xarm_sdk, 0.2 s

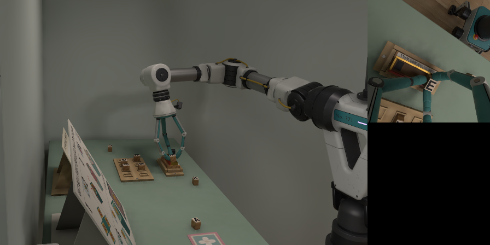R 418 -465 858, -17 22 -96, 16 97 20, 16, tips 0 -11 197, 15 5 199, -16 5 199. Base. Camera 971 697 1331, -44 -86 -26, -90 43 8
arm.set_servo_cartesian([417.9, -464.7, 858.1, 168.5, -11.6, 173.0])
arm.set_gripper_position(78)
arm.move_thumb(0.0, -11.3, 196.8)
arm.move_index(14.9, 4.7, 198.7)
arm.move_middle(-15.6, 5.3, 198.7)
base.move(0.0, 0.0, 0.0)

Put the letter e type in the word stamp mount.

arm.set_servo_cartesian([415.9, -462.2, 854.7, 168.6, -6.5, 173.0])
arm.set_gripper_position(7)
arm.move_thumb(0.0, -11.4, 197.4)
arm.move_index(5.3, 2.6, 196.0)
arm.move_middle(-5.7, 3.2, 195.9)
base.move(-0.1, 0.1, 0.0)
